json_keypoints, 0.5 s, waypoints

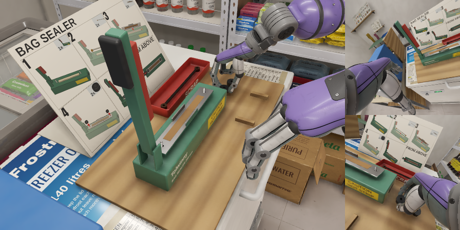R 565 -353 42, 9 22 -97, 93 -37 0, 19, tips 15 29 124, 24 64 125, 6 63 125, -10 41 63. L 482 105 273, 0 0 -100, -100 0 0, 96, tips 15 12 123, 21 -106 124, 4 -106 125, -13 -107 122. Camera 587 360 556, 14 -74 -66, -99 -14 -6
{"right": {"points": [554.0, -379.7, 159.0, 546.7, -346.0, 42.4, 583.1, -360.3, 42.5], "thumb": [14.7, 29.4, 124.1], "index": [24.0, 64.3, 125.4], "middle": [6.3, 62.6, 124.8], "ring": [-9.8, 40.5, 62.6]}, "left": {"points": [482.1, 104.8, 393.4, 424.0, 104.7, 273.4, 540.0, 104.8, 273.3], "thumb": [15.0, 12.0, 123.1], "index": [21.1, -105.7, 124.2], "middle": [4.0, -106.2, 125.3], "ring": [-12.5, -106.9, 121.5]}}

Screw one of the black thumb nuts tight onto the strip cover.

{"right": {"points": [564.1, -357.4, 254.4, 563.8, -326.4, 137.9, 586.2, -335.3, 138.0], "thumb": [15.7, 38.4, 122.2], "index": [23.0, 58.3, 124.4], "middle": [6.2, 58.6, 123.9], "ring": [-9.7, 41.0, 57.3]}, "left": {"points": [481.8, 104.8, 393.5, 423.8, 104.7, 273.6, 539.8, 104.9, 273.5]}}
